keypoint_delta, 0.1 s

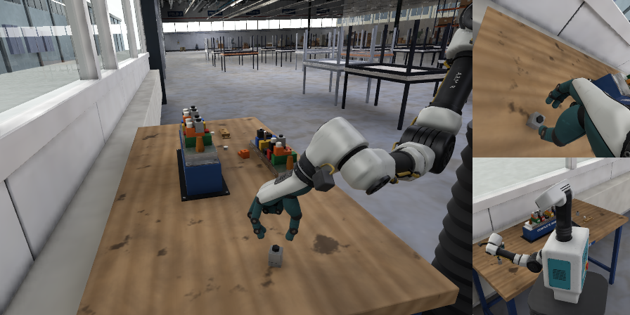R 67 367 497, 0 100 0, -95 0 30, 41, tips 15 19 124, 24 75 126, 6 75 125, -10 40 66, -22 39 60. Base. Camera 1327, -1 37 93, 100 4 0

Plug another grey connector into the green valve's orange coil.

R500507501497500502505500499t500499500i500500500m500500500r500500500l500500500 B500500500
